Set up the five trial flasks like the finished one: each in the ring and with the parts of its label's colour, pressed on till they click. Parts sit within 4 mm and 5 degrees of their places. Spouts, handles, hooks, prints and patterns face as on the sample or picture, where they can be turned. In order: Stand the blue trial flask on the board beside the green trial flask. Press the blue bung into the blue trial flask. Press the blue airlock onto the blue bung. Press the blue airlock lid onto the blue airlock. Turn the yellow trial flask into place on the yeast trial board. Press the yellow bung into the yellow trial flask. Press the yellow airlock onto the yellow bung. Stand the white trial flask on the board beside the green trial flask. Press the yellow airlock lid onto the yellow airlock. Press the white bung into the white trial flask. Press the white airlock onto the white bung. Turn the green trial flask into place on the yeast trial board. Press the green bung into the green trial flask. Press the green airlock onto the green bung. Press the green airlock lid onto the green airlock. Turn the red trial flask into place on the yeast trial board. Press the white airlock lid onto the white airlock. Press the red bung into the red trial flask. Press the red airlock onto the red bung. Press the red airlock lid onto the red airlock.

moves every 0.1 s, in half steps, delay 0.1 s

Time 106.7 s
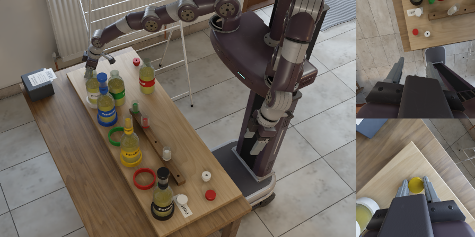C550 R400857618465594499498501600040e481769617 L572784468480598498482499598060e597670507

R503498499499500502490
hold
R503498502500500500500
hold
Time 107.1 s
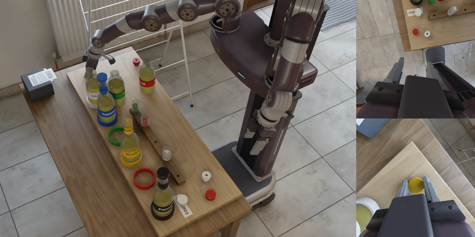C550 R400857618465594498498501600040e481768617 L572784468480598498482499598060e597670507

hold
R503498499
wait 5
R500500500
hold
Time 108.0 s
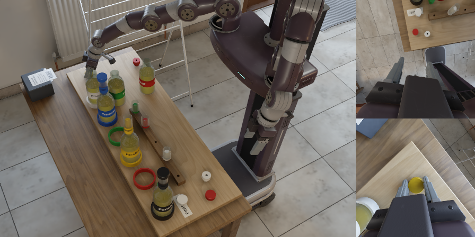C550 R400857618465594499498501600040e481769617 L572784468480598498482499598060e597670507

R503500499
hold
R503496499
R503484499500498500500
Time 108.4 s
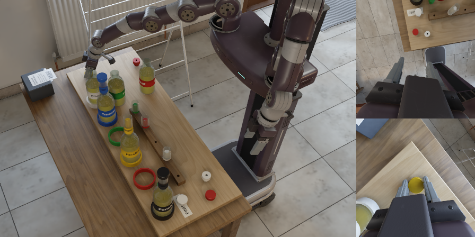C550 R400857618465594499498501600040e481770617 L572784468480598498482499598060e597670507

R503466499
R505436499
R509412496
R513394489
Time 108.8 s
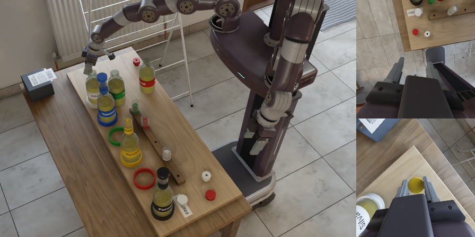C550 R400848618464593498498501600040e478757617 L572784468480598498482499598060e597670507

R518388483501502498500
R527390474
R537400466499498497500
R548410452498492499500
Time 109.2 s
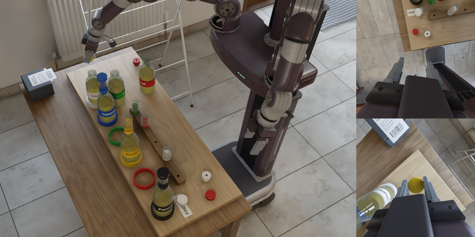C550 R405825614464593499498500600040e479731615 L572784468480598498482499598060e597670507

R557422441498490499500
R566442433499488497500
R573458422501486498500e534428460 Le500502500
R573468418501484498500
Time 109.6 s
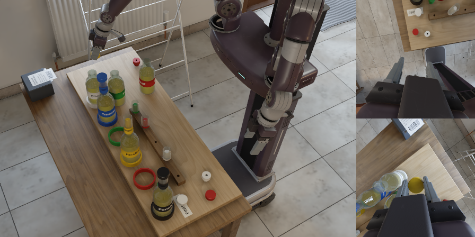C550 R417810601465593496490501600040e487710609 L572784468480598498482499598060e597670507

R572472415499482497500
R569474413499480497500
R566472409498480499500
R563472407498478499500
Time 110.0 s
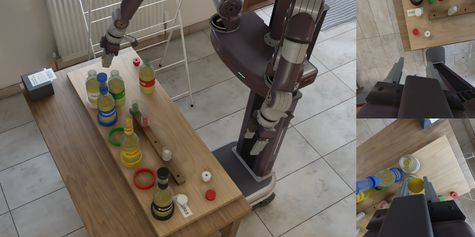C550 R430805585466594492479500598040e495698600 L572784467480598498482499598060e597671507

R559472402498476499500
R554474402498476499500
R551474400498476499500
R546474397500476500500
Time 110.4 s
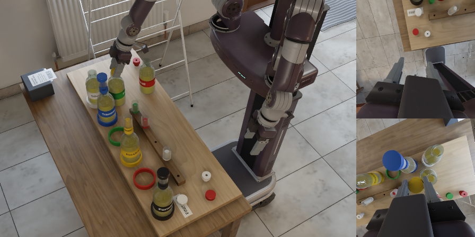C550 R445799562468593486461501592040e503692590 L572784467480598498482499598060e597671507

R543472395501476498500
R538472394498476499500
R535472392498478499500
R531474390498478499500
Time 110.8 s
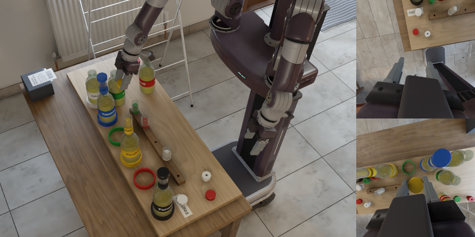C550 R454793539471594481446500584040e509690581 L572784467480598498482499598060e597671507

R527472390498480499500
R522474390498482499500
R521476391497482501500
R520480398497484501500
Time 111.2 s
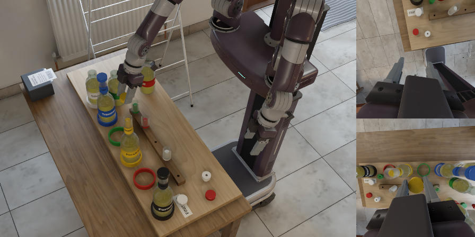C550 R459788515474594477435501576040e513693571 L572784467480598498482499598060e597670507

R519484411498486499500
R513492440
R507500469499496502500
R503502488
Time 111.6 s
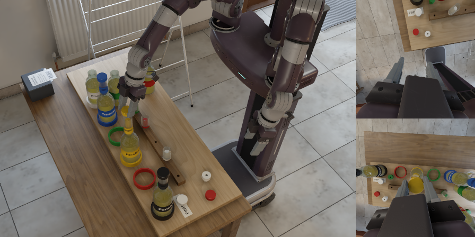C550 R463786499477594475429501570040e514698562 L572784467480598498482499598060e597670507

R500498496
R500498500498498499500
hold
hold
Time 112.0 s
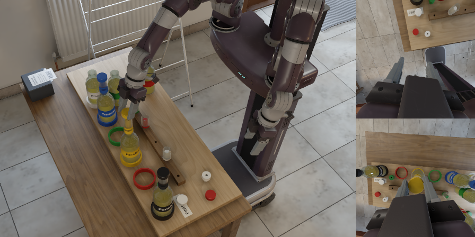C550 R463786498477594474428501569040e514700561 L572784467480598498482499598060e597670507

hold
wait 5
R501498505
R500498507
hold
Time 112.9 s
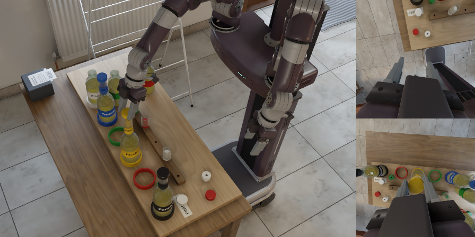C550 R463787498477594474428501569040e514700561 L572784467480598498482499598060e597670507

hold
hold
R501506503
R502514501
R502518501501500503500
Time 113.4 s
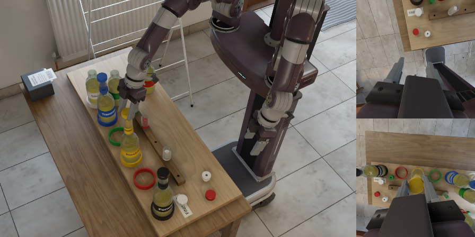C550 R463788498477594474428501569040e514700561 L572784467480598498482499598060e597670507

R502518504
R501516505
R501510503
R501506503
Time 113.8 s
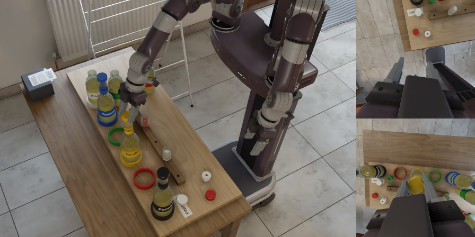C550 R463792498476594474428500569040e514702560 L572784467480598498482499598060e597670507

hold
hold
hold
R501504503
R501512503
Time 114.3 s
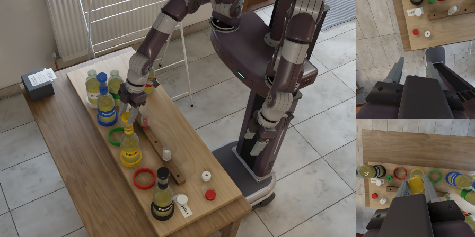C550 R463792498476594474428500569040e513702560 L572784467480598498482499598060e597670507

R501518503
R500524504
R500532504
R500538504
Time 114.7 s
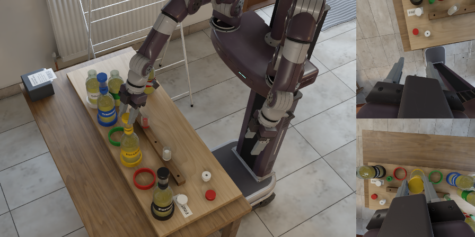C550 R463794498475593473428501569040e513703560 L573784468480598498482499598060e597670507

hold
hold
hold
R500522504
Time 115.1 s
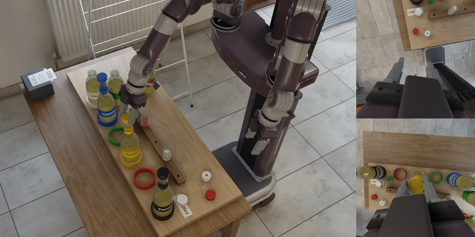C550 R463794498474593473428501569040e513704560 L573784468480598498482499598060e596671507

R501510505
R501500505
R501492505
R501486505
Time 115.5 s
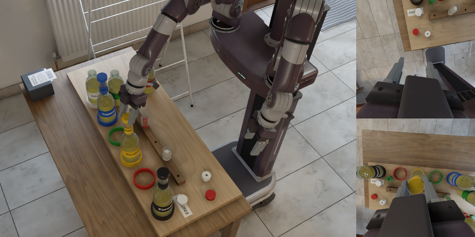C550 R463794498476593474428501569040e513703560 L572784467480598498482499598060e597671507

R501482505
R501482505
hold
hold
